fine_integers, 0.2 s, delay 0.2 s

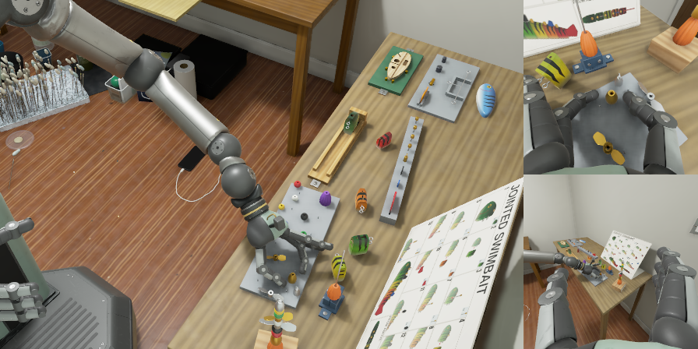R 478 -99 414, 55 83 -7, 83 -54 16, 126, tips 0 -75 145, 23 74 147, 0 74 147, -23 74 147. L 679 314 29, 79 -24 -56, -35 -93 -8, 35, tips 0 28 145, 23 -101 131, 0 -26 146, -23 -101 131. Base. Camera 971 -262 1075, -36 55 -75, 82 57 3
47805,-9885,41428,-16590,-10614,-16788,12610,0,-7529,14510,2303,7362,14674,0,7362,14674,-2303,7362,14674,67922,31373,2943,26449,-5336,14235,3549,0,2759,14468,2303,-10071,13093,0,-2560,14608,-2303,-10055,13107,0,0,0

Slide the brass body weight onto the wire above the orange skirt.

47819,-9870,41420,-16582,-10614,-16798,12610,0,-7528,14510,2303,7360,14675,0,7360,14675,-2303,7360,14675,67923,31380,2954,26452,-5338,14234,2377,0,2121,14464,2303,-10229,12941,0,-1937,14606,-2303,-10316,12853,-6,7,-1
